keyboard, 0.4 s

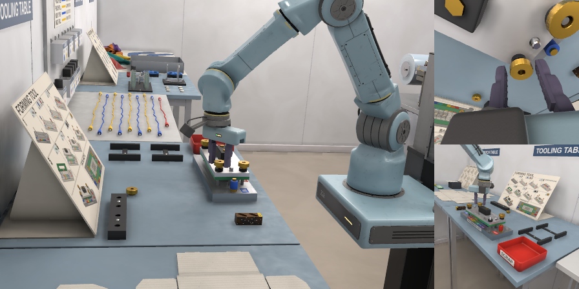R 18 390 1234, 1 100 0, 81 -1 -58, 35. Base. Camera 480, 2 27 96, 100 -7 0

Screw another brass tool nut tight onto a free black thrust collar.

> a2 s14 q48 j1
